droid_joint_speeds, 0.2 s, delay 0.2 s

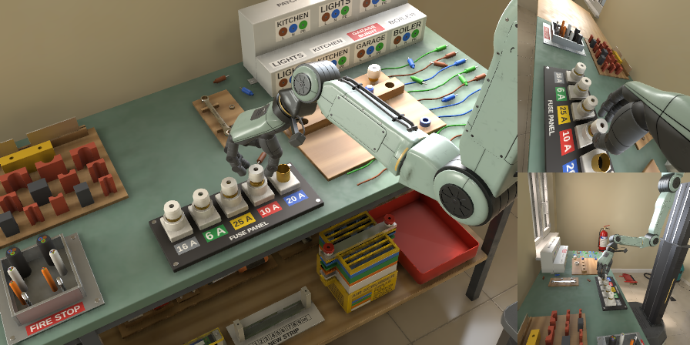R joints -12 -1 97 21 -66 -37, 521 176 92, 0 0 -100, 70 71 0, 35, tips 19 29 148, 30 83 150, 8 83 150, -14 48 80. Torso joints 832. Base. Camera -283 536 975, 64 -29 -71, -47 -88 -6

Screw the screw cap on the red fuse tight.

[0.14, 0.43, -0.52, 0.44, -0.76, -1.38, 0.70, 0.000, 0.000, 0.000, 0.000, 0.000, 0.000, 0.000, 0.000, 0.000, 0.000, 0.000, 0.000, 0.000, 0.000, 0.000, 0.00]
